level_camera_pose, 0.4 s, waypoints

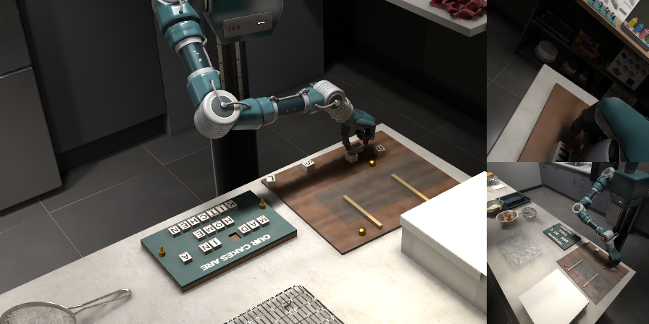R 236 1235 1844, 0 100 0, 89 0 46, 25, tips 15 19 124, 15 75 126, 6 43 74, -10 40 66, -22 39 60. Base. Camera 1268, -4 57 82, 100 7 0
R559809711500600500589500546025t500500500i500500500m500500500r500500500l500500500 B500500500

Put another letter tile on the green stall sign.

R559809711500600500589500545017t500505500i500493500
